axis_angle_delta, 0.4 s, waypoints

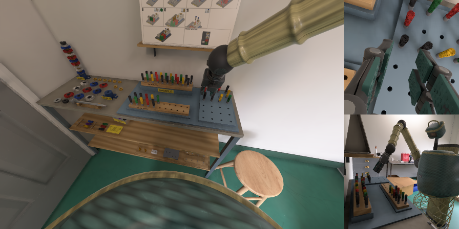R 655 -32 139, 53 3 -85, 5 -100 0, 33. Base. Camera 127 20 486, 66 17 -73, 25 -97 0

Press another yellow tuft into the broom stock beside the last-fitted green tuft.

position: 2.9 -9.2 -2.0; rotation: -0.16 -0.99 0.01 1.3
base: 0.0 0.0 0.0
